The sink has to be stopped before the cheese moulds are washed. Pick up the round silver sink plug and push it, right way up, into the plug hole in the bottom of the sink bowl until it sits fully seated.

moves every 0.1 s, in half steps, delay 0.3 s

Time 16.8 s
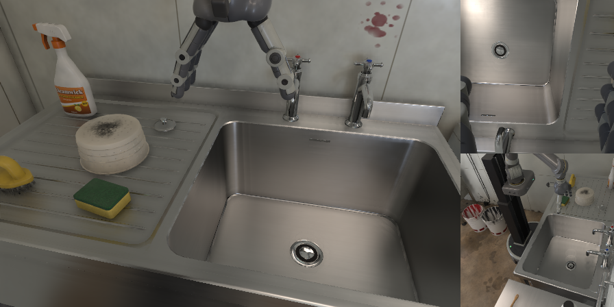C535 R503553376500600500403500523153t500408676i530590678m500590678r470590678e456448297

hold
Ri500503499r500503499
Ri500513494r500513494
Ri500520490r500520490
Ri500528482r500528482
Ri500522485r500522485
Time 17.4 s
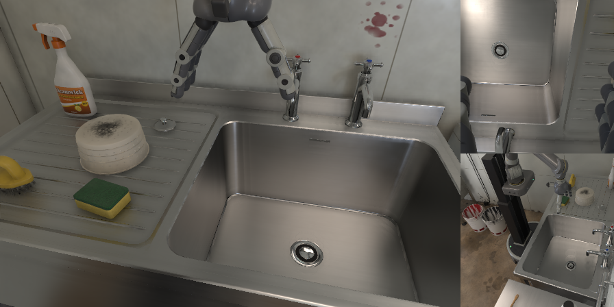C535 R503553376500600500403500523153t500408676i530592678m500590678r470592678e456448297

Ri500515489r500515489
Ri500508494r500508494
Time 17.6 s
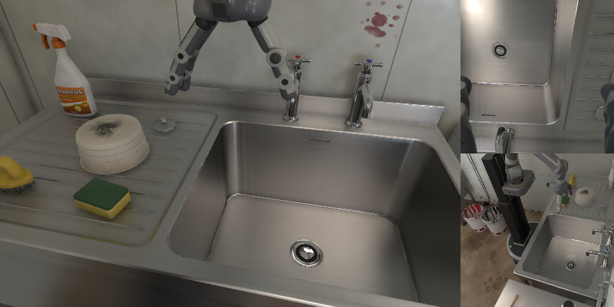C535 R503553376500600500403500523153t500408676i530605672m500590678r470605672e456448297

R500500500
Rt500501500m500499500
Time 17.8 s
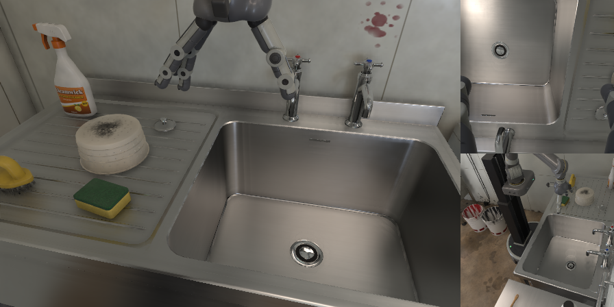C535 R503553376500600500403500523153t500407676i530620661m500590678r470620661e456448296

R493502508t500509500m500491500
R484508522t500512500m500488500
R470514543502502499500t500511500m500489500
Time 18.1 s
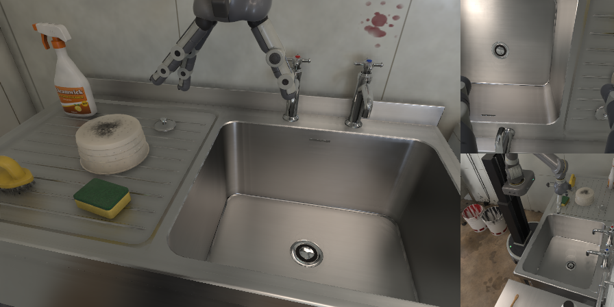C535 R503553376500600500403500523153t500407676i530624658m500590678r470624658e456448297

R457522563t500509499m500490499
R447524573502502499500t500508499m500489499
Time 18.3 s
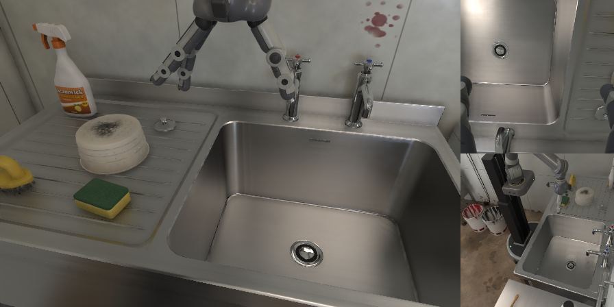C535 R502553376500600500403500523153t500409676i530624658m500588679r470624658e456448297

R442528579503502500500t500507500m500489500
R442528582503502500500t500507500m500488500
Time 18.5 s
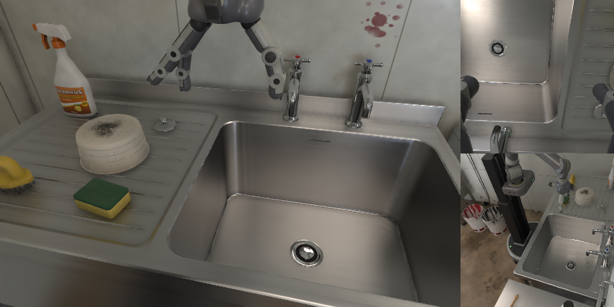C535 R499555381500600500403500523137t500418676i530624658m500578679r470624658e457449299

R444528581504502499500t500507500m500488500
R442530579504502499500t500508500m500488500
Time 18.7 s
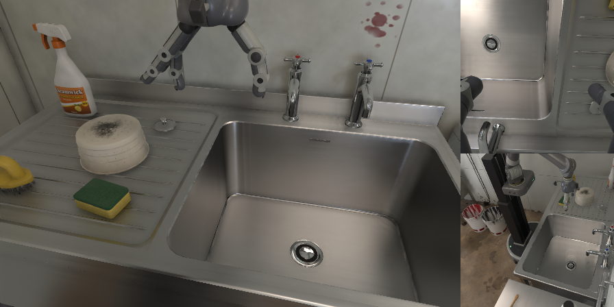C535 R493558389500600501403500524127t500423676i530624658m500572678r470624658e458451304

R442532579t500508500m500488500
R444534578503502498500t500508500m500488500
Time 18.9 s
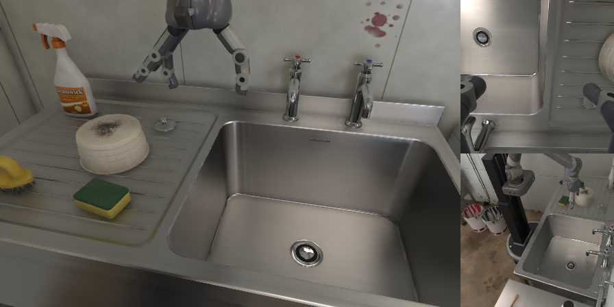C535 R487561398500600501403500525117t500426676i530624658m500566678r470623658e458454311

R444538578504502499500t500509500m500488500
R447542576504502499500t500509500m500488500
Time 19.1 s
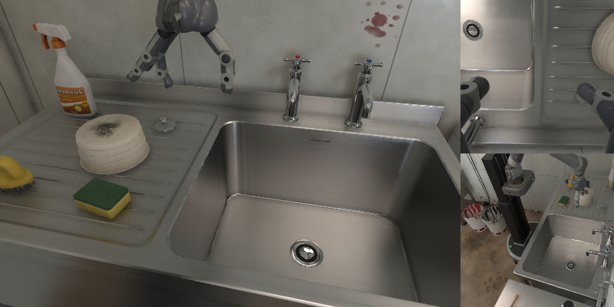C535 R481564407501600502404500526105t500430676i530624658m500558678r470624658e458458317

R450548573504502499500t500510500m500488500
R451556570504502499500t500510500m500495500
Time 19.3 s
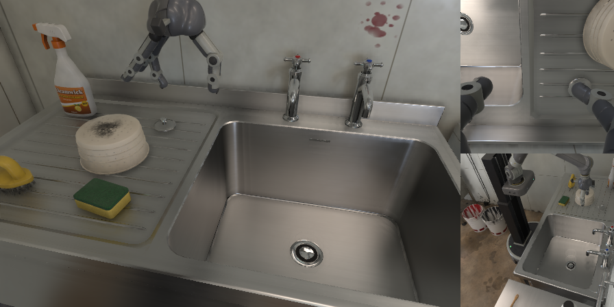C535 R474568416501600502404501527094t500434676i530624658m500551678r470624658e457462324

R451560568504502499500t500510500m500495500
R456564561503502500500t500511500m500496500
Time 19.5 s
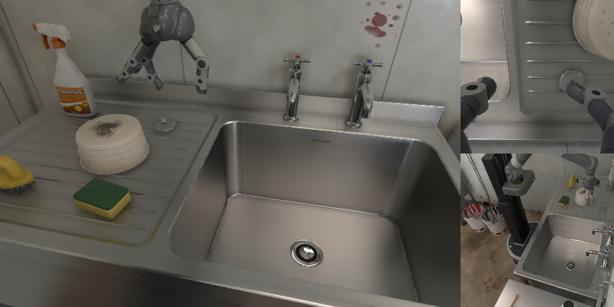C535 R468573425501600503404500528082t500439676i530624658m500544678r470624658e456467331

R464568552504502499500t500511500
R475564539504502499500t500512500
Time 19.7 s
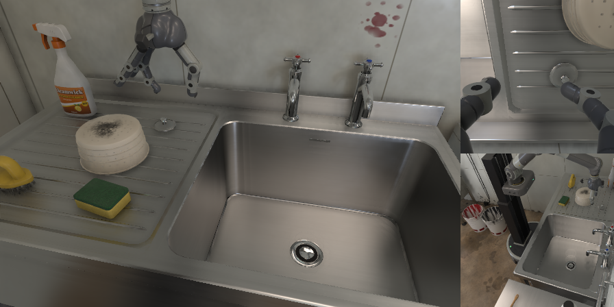C535 R463579433502600504404500529071t500444676i530624658m500538678r470624658e454474338

R483554528t500503499i500501499m500495499r500501499
R491540517t500511497i500498501m500482495r500498501
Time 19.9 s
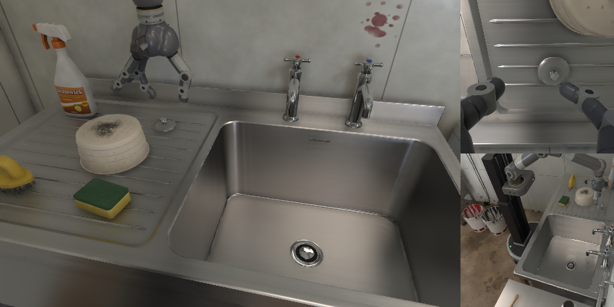C535 R457586440502600504405500530064t500450676i530624658m500537678r470624658e452481345

R494528509503500500500t500503499i500501499m500497499r500501499
R498514504t500512498i500499500m500488497r500499500
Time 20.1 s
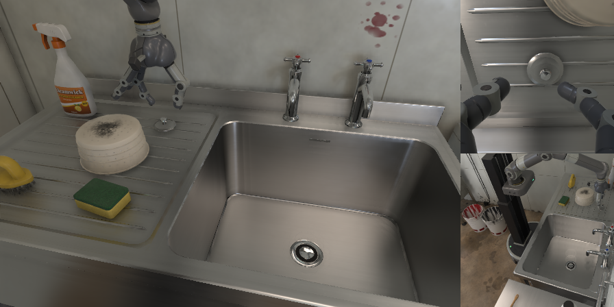C535 R454594445502600505405500531056t500456676i530624658m500535678r470624658e450487350

Rt500501501i500505496m500510503r500505496
Rm500509502
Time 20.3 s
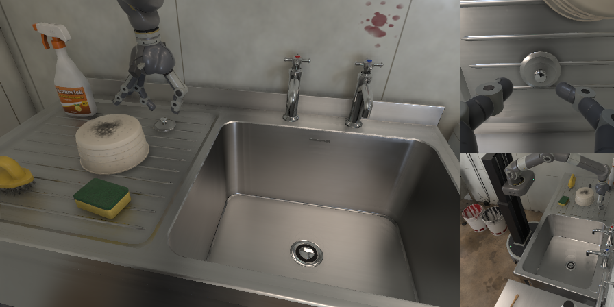C535 R453598447502600505405500531048t500459676i530622659m500530677r470622659e450491352

R500500500i500503497r500503497
Rt500499501i500504496m500502501r500504496
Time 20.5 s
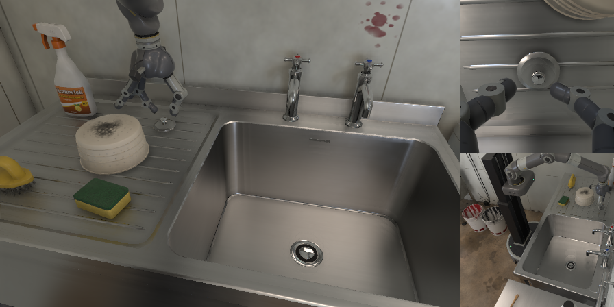C535 R452600447502600506405500531039t500463675i530620661m500526676r470620661e450492353

R498508501t500502500i500503497m500496500r500503497
R498520501t500508498i500502498m500485497r500502498
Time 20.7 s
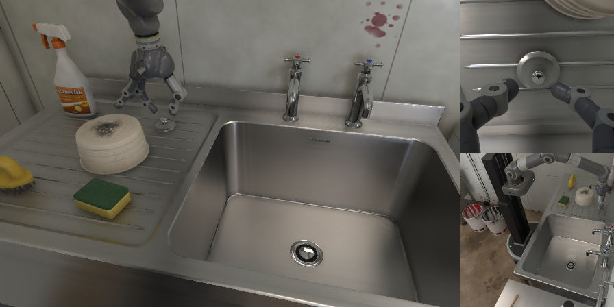C535 R452600447502600506405500531041t500465675i530621661m500530677r470621661e450491352

R498528501t500505500i500505496m500496500r500505496
R498528501t500506499i500504497m500492498r500504497
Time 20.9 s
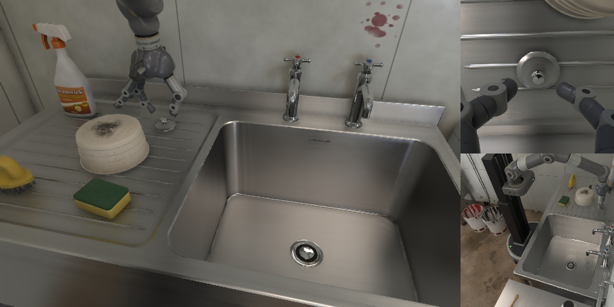C535 R452600447502600506405500531047t500464676i530620661m500534678r470620661e450492353

R498520501t500512497i500501499m500485495r500501499
R500512503t500500501i500503497m500499500r500503497
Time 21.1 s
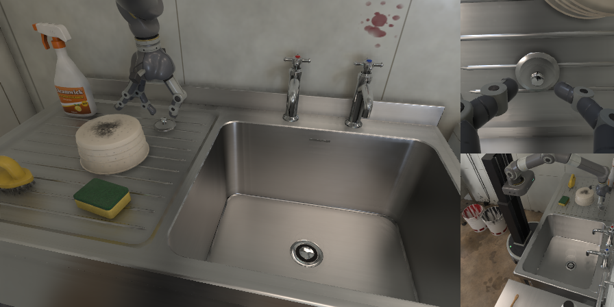C535 R452602448502600507405500531040t500466675i530620661m500529678r470620661e450493353

R500506500t500508498i500500499m500489497r500500499
Rt500497502i500503497m500510504r500503497
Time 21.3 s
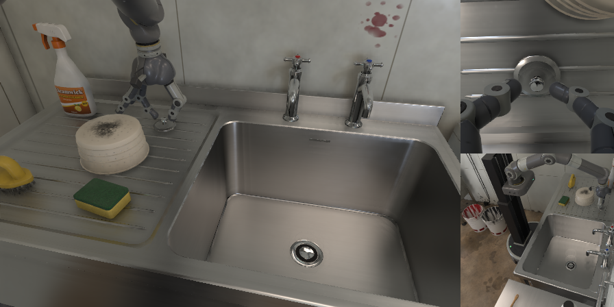C535 R452606448502600506405500531033t500469675i530621660m500525677r470621660e450494354

hold
Rt500496502m500507503
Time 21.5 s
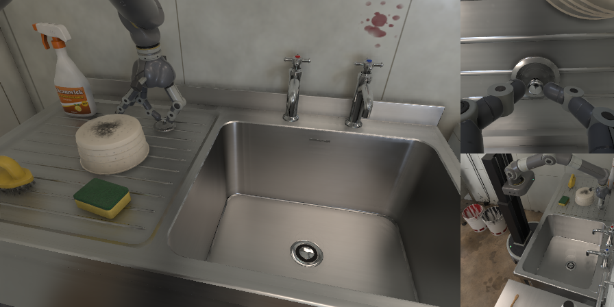C535 R452607448502600506405500531019t500475674i530621660m500516674r470621660e450495354

Rt500508498i500498502m500486496r500498502
Rt500518493i500494505m500469487r500494505
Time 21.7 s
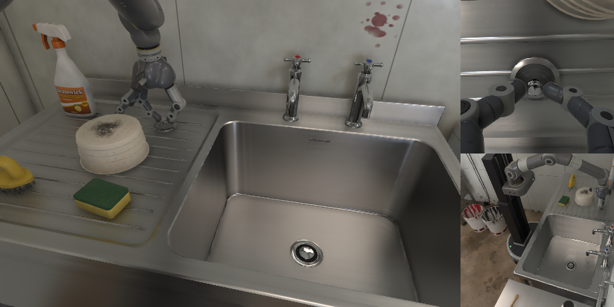C535 R452607448502600507405500531022t500474675i530623658m500519676r470623658e450495354

Rt500504500i500501499m500496500r500501499
Rt500502500i500502499m500499501r500502499
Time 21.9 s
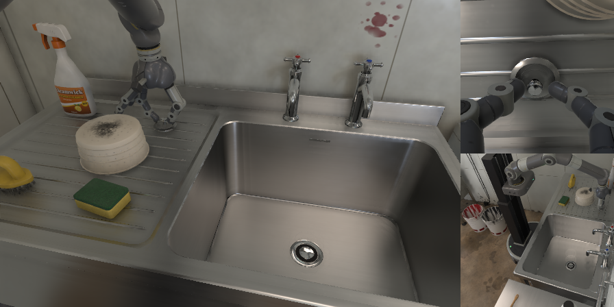C535 R452607448502600507405500531029t500473675i530624657m500524678r470624657e450495354

Rt500512496i500498502m500485494r500498502
Rt500522491i500492506m500469484r500492506
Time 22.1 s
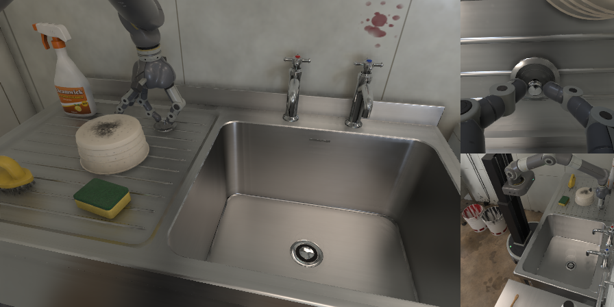C535 R452607448502600507405500531015t500477675i530622659m500515675r470622659e450495354

Rt500523489i500493506m500466481r500493506
Rt500524490i500492506m500465481r500492506
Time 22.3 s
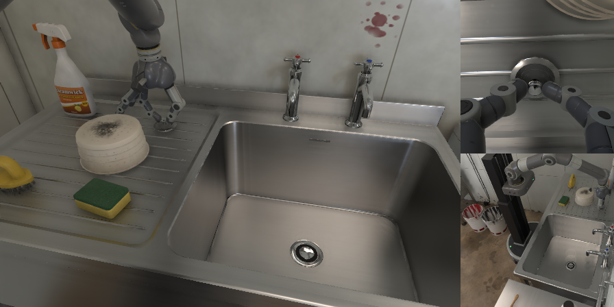C535 R452607448502600507405500531018t500476675i530623658m500517677r470623658e450495354

Ri500492505r500492505
Ri500492505r500492505
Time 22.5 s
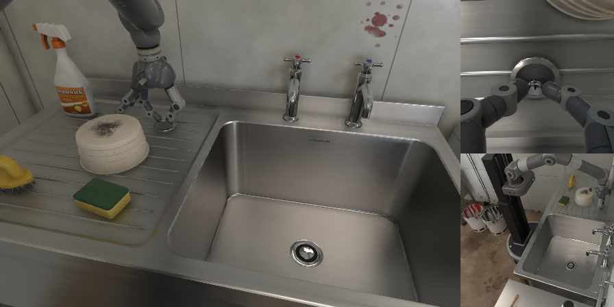C535 R452607448502600507405500531014t500478675i530620661m500515676r470620661e450495354

Ri500492505r500492505
R500490500i500492505r500492505
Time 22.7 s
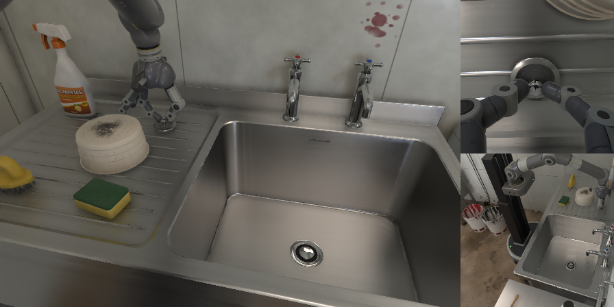C535 R452607448502600507405500531014t500479674i530615665m500515676r470615665e450495354

R500476500i500492505r500492505
R500454500i500492505r500492505
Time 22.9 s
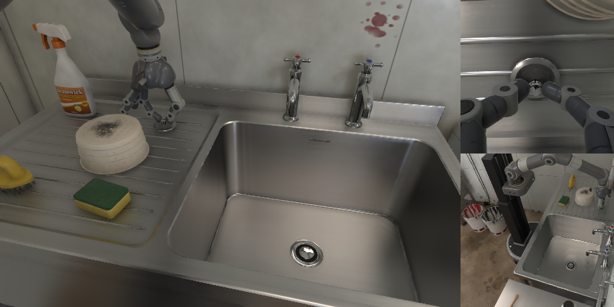C535 R452607448502600507405500531013t500479674i530610668m500515676r470610668e450495354

R500434500i500493504r500493504
R500432500
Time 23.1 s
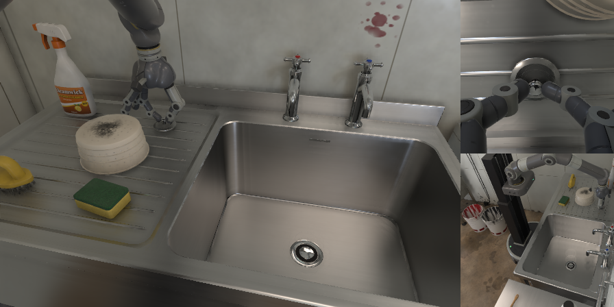C535 R452607448502600506405500531013t500479674i530606671m500515676r470606671e450495354

R500444500
R500468500
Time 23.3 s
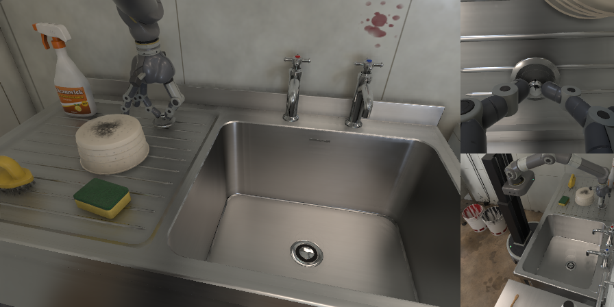C535 R452602448502600507405500531013t500479674i530601673m500515676r470601673e449493353

R500488500
R500498500
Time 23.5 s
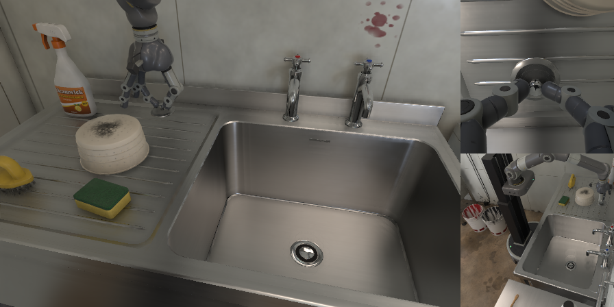C535 R452594448502600507405500531013t500479674i530598676m500515676r470598676e449489351

hold
hold
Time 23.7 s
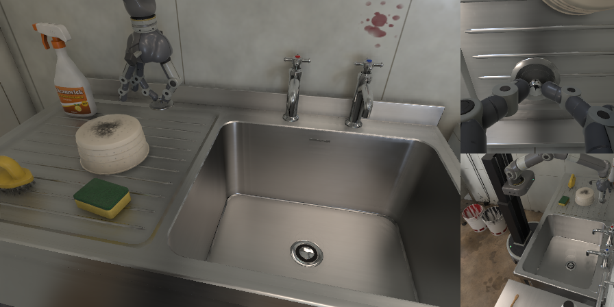C535 R452590448502600507405500531013t500479674i530597676m500515676r470597676e448487350

R512494493
R531484481
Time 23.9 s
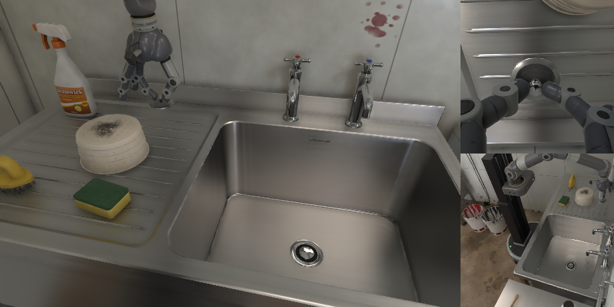C535 R452590448502600507405500531013t500479674i530597676m500515676r470597676e448487350

R553472467
R574468456
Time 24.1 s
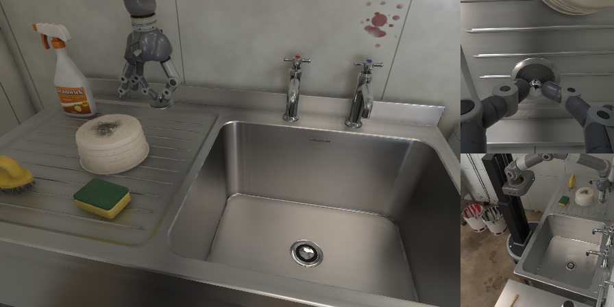C535 R452590448502600507405500531013t500479674i530597676m500515676r470597676e448487350

R585474450
R588486448500498500500
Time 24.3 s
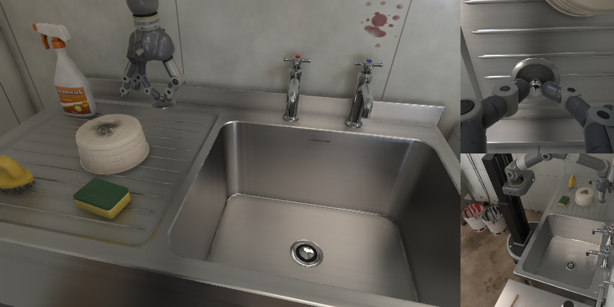C535 R455589446502600506405500531013t500479674i530597676m500515676r470597676e450485349

R590498446
R590508446499498498500
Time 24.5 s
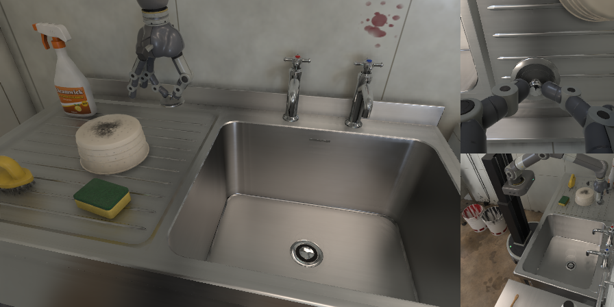C535 R463585441502600507405500531013t500479674i530597676m500515676r470597676e454481344

R588514448497498500500e547496466
R588518448498498501500e549500468
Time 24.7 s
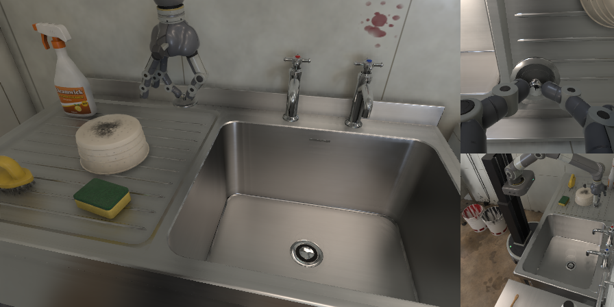C535 R473583435502600507405500530013t500479674i530597676m500515676r470597676e458477340

R590522446500498500500e544500469
R588520448
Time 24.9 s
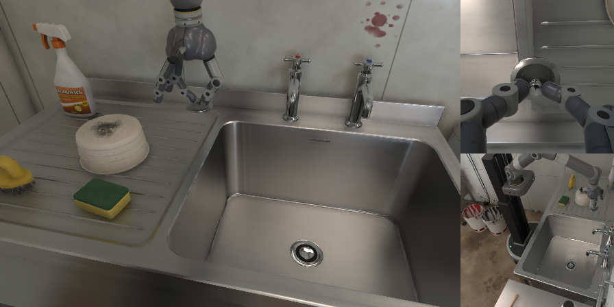C535 R485585428502600507404500529013t500479674i530597676m500515676r470597676e466476334

R586522447500498500500
R587526449
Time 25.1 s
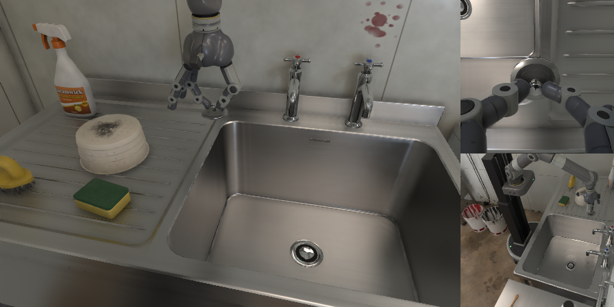C535 R493586423502600506404500529013t500479674i530597676m500515676r470597676e468476332

R587530449500498500500
R584534448
